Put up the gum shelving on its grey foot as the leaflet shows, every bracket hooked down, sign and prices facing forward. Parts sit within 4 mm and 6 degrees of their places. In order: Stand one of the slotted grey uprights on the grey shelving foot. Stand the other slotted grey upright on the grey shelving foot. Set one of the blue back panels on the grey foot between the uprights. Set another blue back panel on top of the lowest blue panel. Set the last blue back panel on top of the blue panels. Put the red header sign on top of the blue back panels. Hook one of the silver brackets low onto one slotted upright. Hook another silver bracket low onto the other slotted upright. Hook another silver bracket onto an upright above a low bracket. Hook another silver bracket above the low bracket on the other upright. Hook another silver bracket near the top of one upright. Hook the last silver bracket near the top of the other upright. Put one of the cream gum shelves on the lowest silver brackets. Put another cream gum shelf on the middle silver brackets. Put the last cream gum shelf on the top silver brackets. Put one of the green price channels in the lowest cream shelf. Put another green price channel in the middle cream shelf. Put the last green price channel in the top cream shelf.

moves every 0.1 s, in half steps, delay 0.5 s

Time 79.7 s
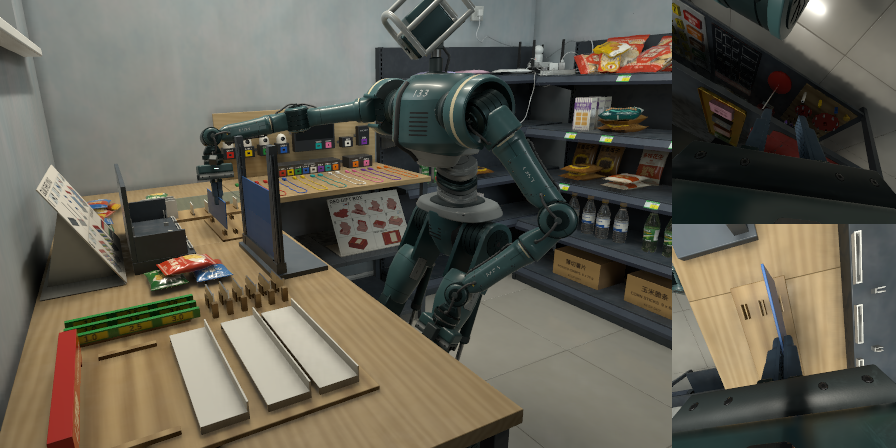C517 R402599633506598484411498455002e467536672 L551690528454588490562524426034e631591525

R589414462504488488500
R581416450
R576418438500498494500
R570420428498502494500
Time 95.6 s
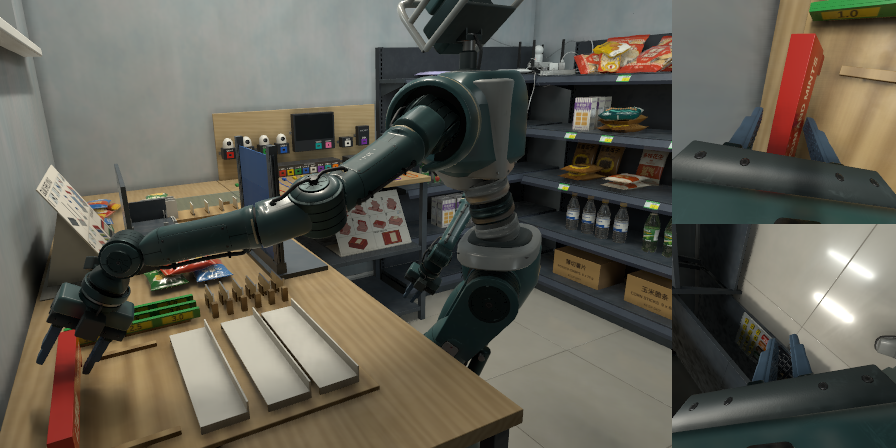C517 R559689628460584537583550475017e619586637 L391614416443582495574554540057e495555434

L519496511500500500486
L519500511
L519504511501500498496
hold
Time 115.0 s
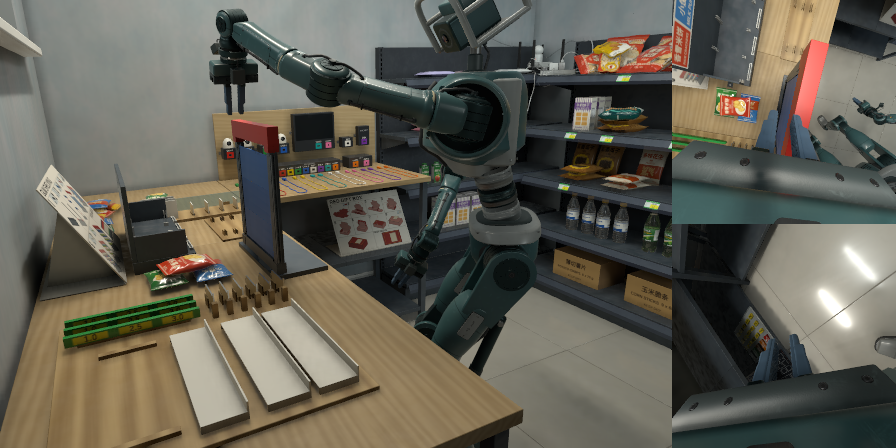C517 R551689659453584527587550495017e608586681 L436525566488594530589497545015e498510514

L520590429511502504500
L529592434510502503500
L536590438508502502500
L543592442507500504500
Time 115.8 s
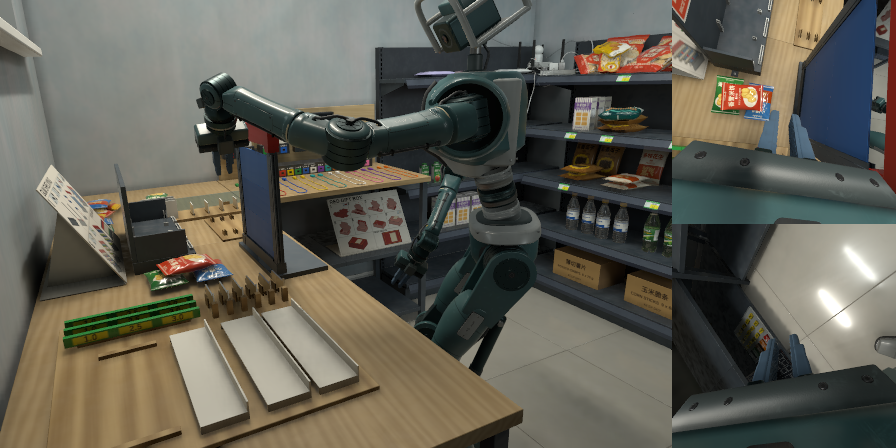C517 R551689659453584527587550495017e608586681 L436561530484584552592493540015e512540470

L562588448499498504500
L564586449499496504500
L563582451497494501500
L555570458497496501500
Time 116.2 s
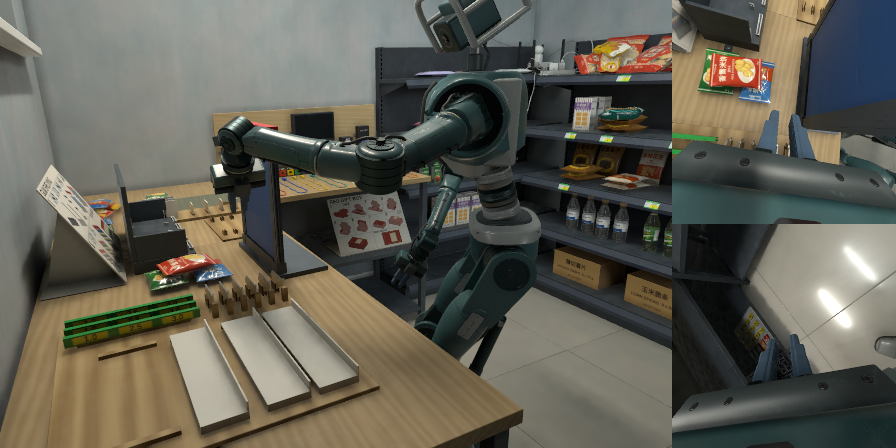C517 R551689659453584527587550495017e608586681 L445578519481582555592495540015e524545459

L543554469497496501500
L526530483497498501500
hold
L500500500
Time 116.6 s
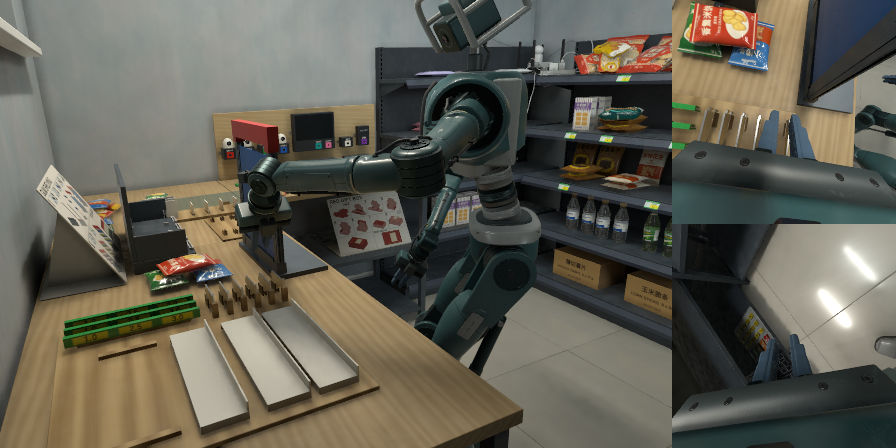C517 R551689659453584527587550495017e608586681 L459600506476581553590498543015e542542447

hold
hold
hold
L499514504502498501500
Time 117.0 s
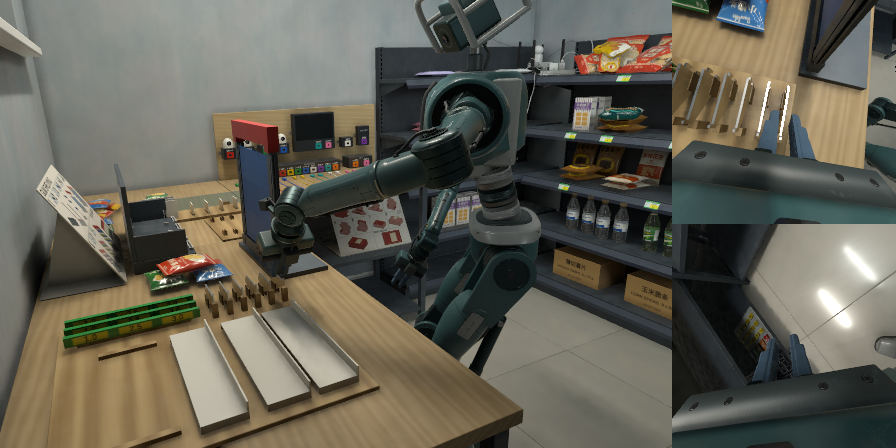C517 R551689659453584527587550495017e608586681 L467609501474582552589500545015e546539444

L498530508502496501500
L498538506502498501500
L497534501
L500520500
hold
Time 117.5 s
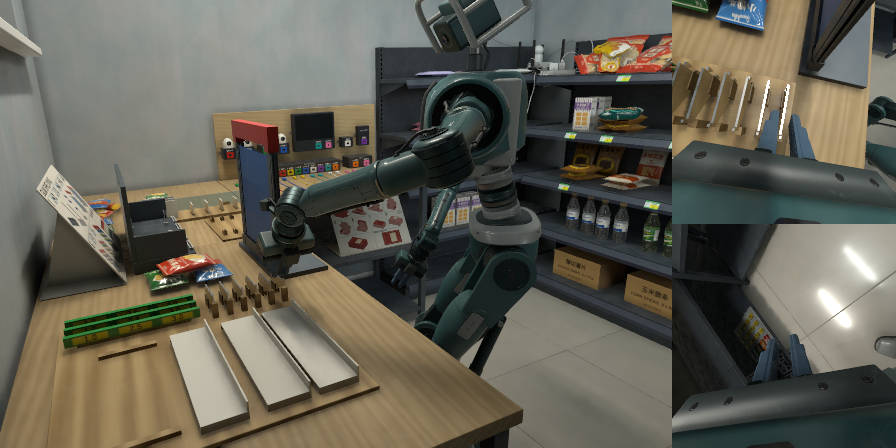C517 R551689659453584527587550495017e608586681 L467610501474581552589500545015e546540445

hold
L500500500500500500484
hold
hold
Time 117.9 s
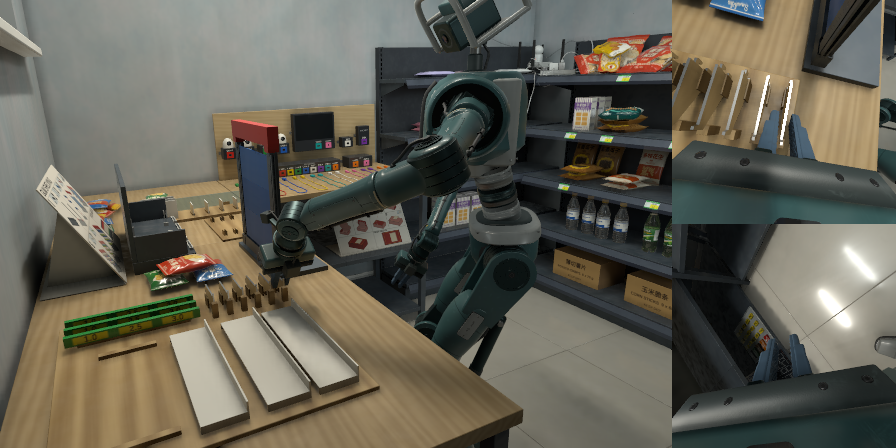C517 R551689659453584527587550495017e608586681 L466617502473581552589500546015e545543446

hold
hold
hold
hold
hold
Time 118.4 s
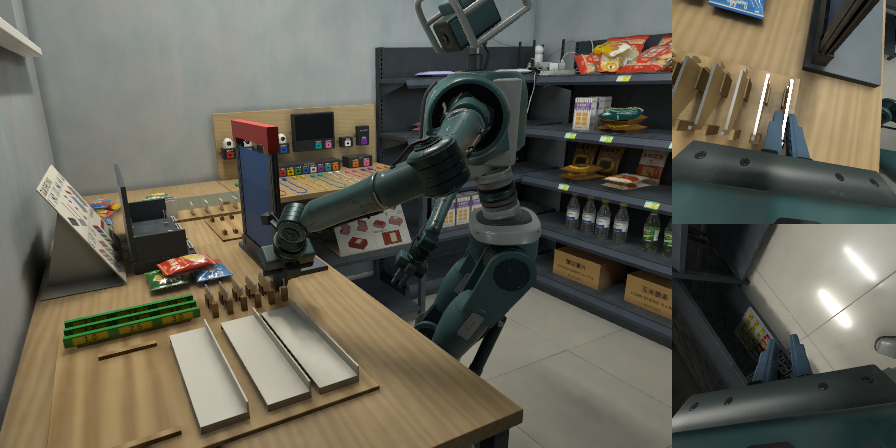C517 R551689659453584527587550495017e608586681 L466617502473581552589500546003e545543446

L502500501
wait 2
L502460501
L505422504499500497500
L527418521496498492500
L551440539492494487500
L570466559488490486500
L581484577486488485500
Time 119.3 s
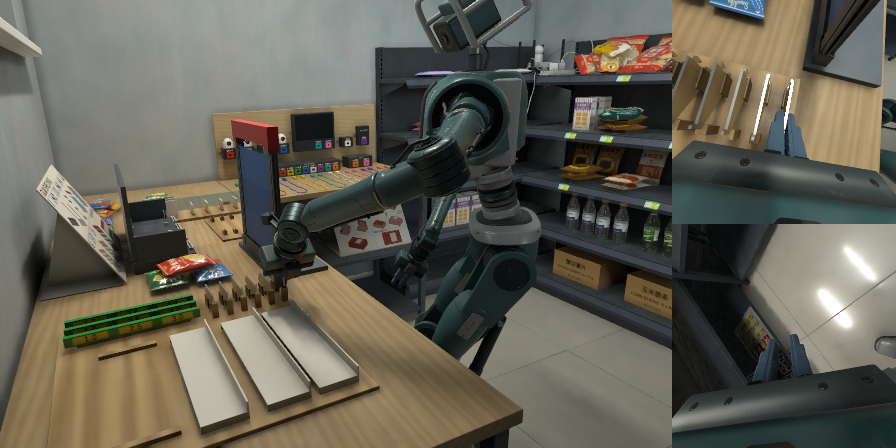C517 R551689659453584527587550495017e608586681 L466616502473581552589500546002e545542445

L569494595492484487500
L548494607499480491500
L523494616502476494500
L500494621504470495500
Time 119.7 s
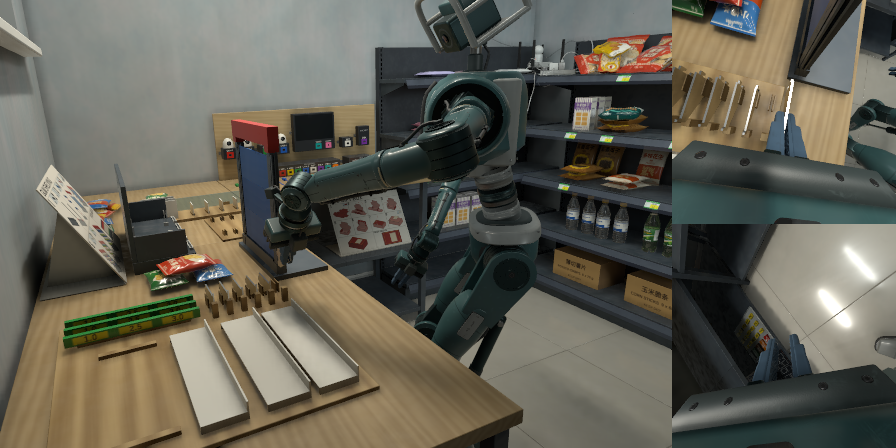C517 R551689659453584527587550495017e608586681 L474601508477585547587496549002e549535443

L478496619504464493500
L464498615502458492500
L453500611500454492500e407566618
L449500612498452493500e411548632
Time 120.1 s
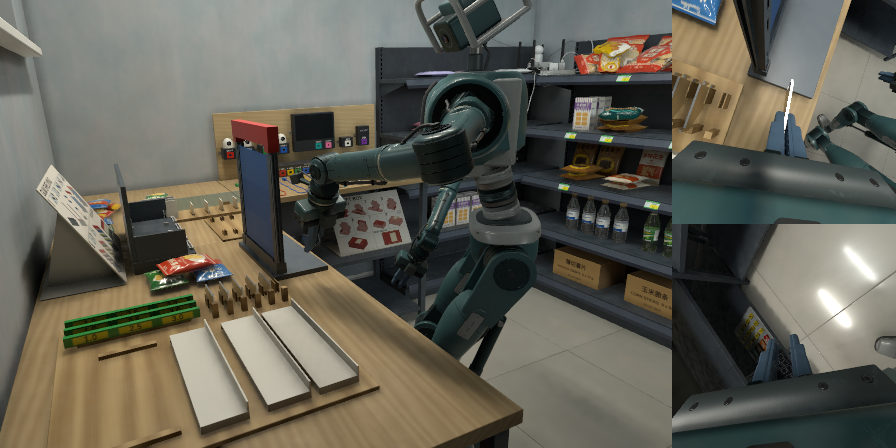C517 R551689659453584527587550495017e608586681 L487600525479589540581493558002e545539445

L444500606493450496500
L441500603492448498500
L439504601489446501500
L436508597489442503500
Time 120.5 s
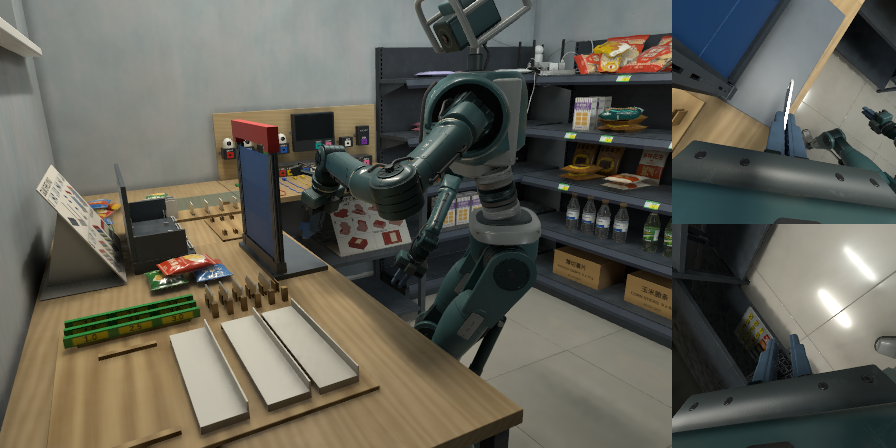C517 R551689659453584527587550495017e608586681 L483599554473590535560487579002e522561468

L439514590488440505500e471478648
L442520580489442507500e480460640
L443526568490444512500e491452631
L447526557492446512500e510460624
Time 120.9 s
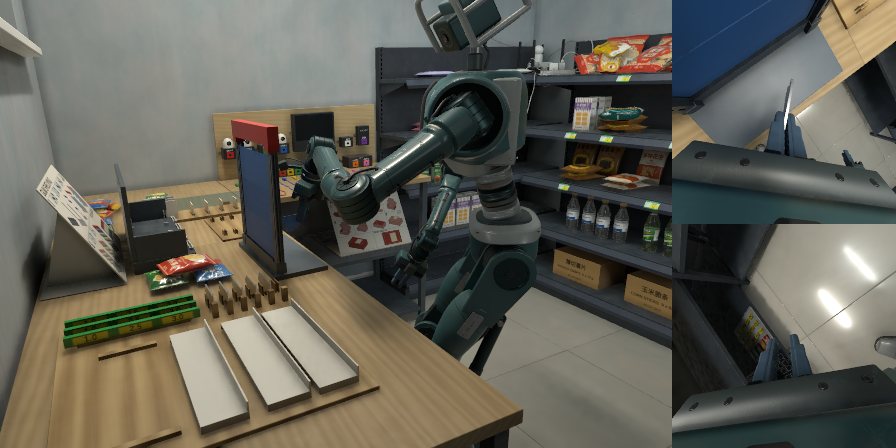C517 R551689659453584527587550495017e608586681 L470599576466592519526490596002e507566500

L456522541496456513500e516468603
L471518527498470512500e515474574
L484510512500484508500
L493504502
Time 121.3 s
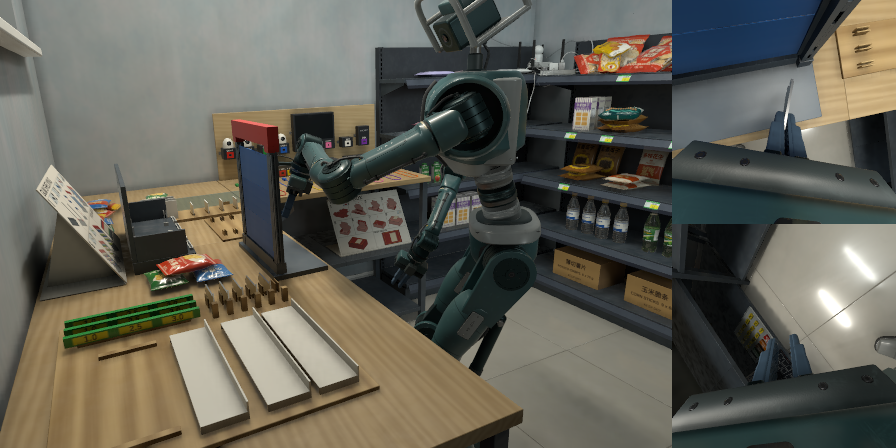C517 R551689659453584527587550495017e608586681 L458602595461592494483499599002e503559531

hold
hold
hold
hold
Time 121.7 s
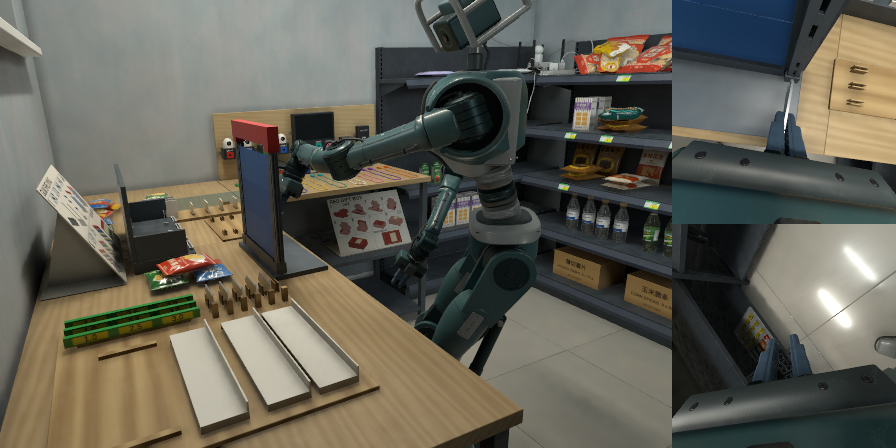C517 R551690659453584527587550495017e608586681 L451606603457588479457501590002e506554546

L500502500
hold
hold
hold
